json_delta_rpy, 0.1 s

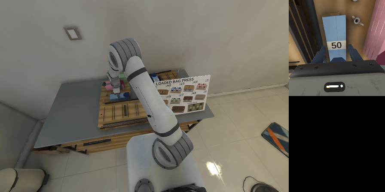R 563 259 53, 0 0 -100, 100 -1 0, 66. Base. Head -10 53. Camera -3 137 755, 59 -11 -80, -18 -98 0

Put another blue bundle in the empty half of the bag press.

{"arm": {"position": {"x": 0.0, "y": 0.0, "z": -1.5}, "grip": 0.46}}
